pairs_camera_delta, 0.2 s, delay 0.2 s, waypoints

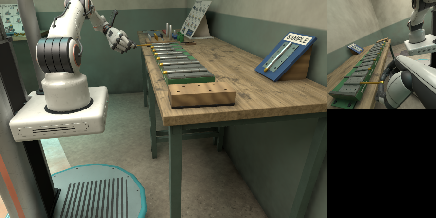R -156 -362 1370, 83 47 29, 7 43 -90, 0, tips 25 52 153, 26 79 156, 9 64 89, -15 61 80, -31 60 72. Base. Camera 1118, -2 -90 -43

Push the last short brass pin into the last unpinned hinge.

position x=+8 y=-2 z=+2 rotation rx=+0.0 ry=-0.1 rz=-0.1 thumb thumb_x=+2 thumb_y=+12 thumb_z=-6 index index_x=+2 index_y=-11 index_z=-6 middle middle_x=+0 middle_y=-1 middle_z=+1 ring ring_x=+0 ring_y=+0 ring_z=+0 little little_x=+1 little_y=+0 little_z=+0 | base forward=+0 left=+0 turn_left=+0.0
